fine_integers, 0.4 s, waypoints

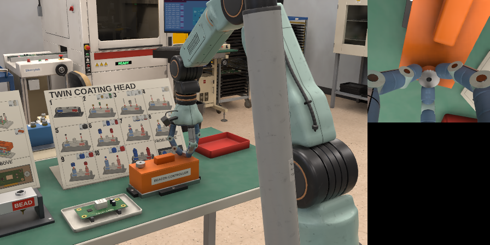R 433 -140 952, -1 0 -100, 89 -46 0, 20, tips 0 -18 145, 16 9 146, -16 8 146. Base. Camera -362 715 1394, 66 -70 -29, -73 -69 0
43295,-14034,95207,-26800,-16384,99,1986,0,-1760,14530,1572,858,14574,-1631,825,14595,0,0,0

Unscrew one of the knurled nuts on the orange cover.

43416,-14020,95230,-16028,-26996,120,587,0,-798,14116,81,61,13769,52,197,13696,-48,39,1
